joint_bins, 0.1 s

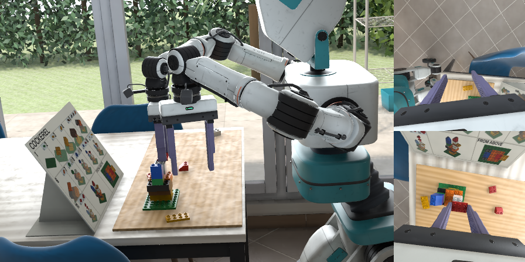R joints 118 11 -111 71 -60 85 58, 517 -48 140, 0 0 -100, -7 -100 0, 47. L joints 126 53 -100 99 -66 105 -34, 424 280 220, 0 0 -100, 99 16 0, 76. Torso joints 227. Base. Camera 387 1606 733, 1 -95 -30, -100 1 -7

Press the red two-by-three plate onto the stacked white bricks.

128 128 128 128 128 128 128 73 128 128 128 128 128 128 128 151 128 128 128 128
